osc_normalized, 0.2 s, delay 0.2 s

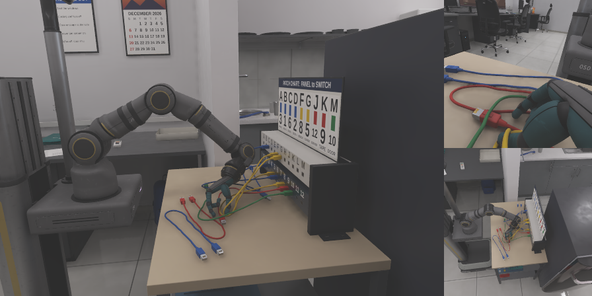R 438 -143 13, 4 -64 -77, -100 -6 0, 14, tips 14 21 104, 13 59 105, 6 37 60. Base. Camera 352 -933 394, 12 97 -23, 99 -13 -3

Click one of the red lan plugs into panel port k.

[0.004, -0.013, 0.005, 0.000, 0.000, 0.000, 0.54, 0.000, 0.000, 0.000, 0.000, 0.000, 0.000, 0.000, 0.000, 0.000, 0.000, 0.000, 0.000]
